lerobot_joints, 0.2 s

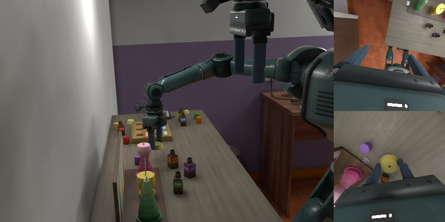R joints 93 45 -110 65 100 -76 -131, 564 -358 70, -1 0 -100, -50 -86 0, 50. L joints 144 42 -108 91 -51 109 -131, 395 222 435, 0 0 -100, 0 -100 0, 110. Torso joints 367. Base. Camera 612 898 554, -7 -96 -27, -100 9 -4
{"right_j1.pos": 93.5, "right_j2.pos": 44.8, "right_j3.pos": -109.5, "right_j4.pos": 65.3, "right_j5.pos": 99.9, "right_j6.pos": -75.9, "right_j7.pos": -131.0, "right_grip.pos": 45, "left_j1.pos": 143.7, "left_j2.pos": 42.1, "left_j3.pos": -108.2, "left_j4.pos": 90.6, "left_j5.pos": -50.5, "left_j6.pos": 108.8, "left_j7.pos": -131.2, "left_grip.pos": 100, "t1.pos": 367.0, "forward.pos": 0.0, "left.pos": 0.0, "turn_left.pos": 0.0}

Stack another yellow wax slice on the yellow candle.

{"right_j1.pos": 99.0, "right_j2.pos": 44.5, "right_j3.pos": -108.7, "right_j4.pos": 66.2, "right_j5.pos": 101.7, "right_j6.pos": -81.9, "right_j7.pos": -129.6, "right_grip.pos": 44, "left_j1.pos": 143.7, "left_j2.pos": 42.1, "left_j3.pos": -108.2, "left_j4.pos": 90.6, "left_j5.pos": -50.6, "left_j6.pos": 108.8, "left_j7.pos": -131.2, "left_grip.pos": 100, "t1.pos": 366.7, "forward.pos": -0.1, "left.pos": -0.1, "turn_left.pos": 0.0}
